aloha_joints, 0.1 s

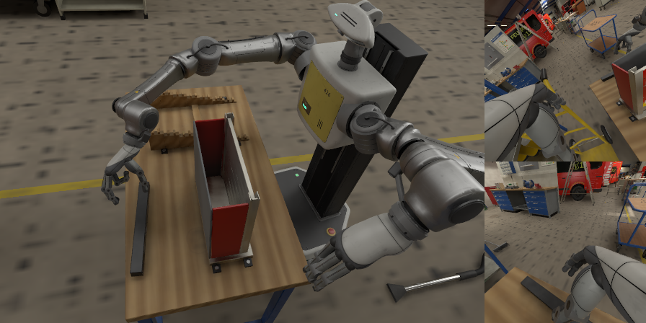R joints 94 21 -93 40 -63 40 -137, 812 127 158, -13 56 -82, 99 2 -14, 71, tips 12 8 134, 25 95 136, 7 94 135, -11 44 71. L joints 66 124 -43 109 114 -70 14, 454 579 403, 0 0 -100, -100 0 0, 104, tips 9 10 133, 25 -112 135, 6 -113 135, -11 -113 131. Torso joints 567. Base. Camera 764 726 970, -30 -58 -76, -93 36 9
[1.145, 2.159, -0.755, 1.903, 1.987, -1.223, 0.237, 1.00, 0.009, 0.010, 0.133, 0.025, -0.112, 0.135, 0.006, -0.113, 0.135, -0.011, -0.113, 0.131, 1.645, 0.371, -1.617, 0.690, -1.096, 0.698, -2.399, 0.68, 0.012, 0.008, 0.134, 0.025, 0.095, 0.136, 0.007, 0.094, 0.135, -0.011, 0.044, 0.071, 0.567, 0.000, 0.000, 0.000]

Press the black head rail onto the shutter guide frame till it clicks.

[1.145, 2.159, -0.755, 1.903, 1.987, -1.224, 0.237, 1.00, 0.009, 0.010, 0.133, 0.025, -0.112, 0.135, 0.006, -0.113, 0.135, -0.011, -0.113, 0.131, 1.575, 0.342, -1.627, 0.678, -1.123, 0.629, -2.408, 0.68, 0.012, 0.007, 0.134, 0.026, 0.095, 0.136, 0.007, 0.095, 0.135, -0.010, 0.044, 0.071, 0.567, 0.000, 0.000, 0.000]
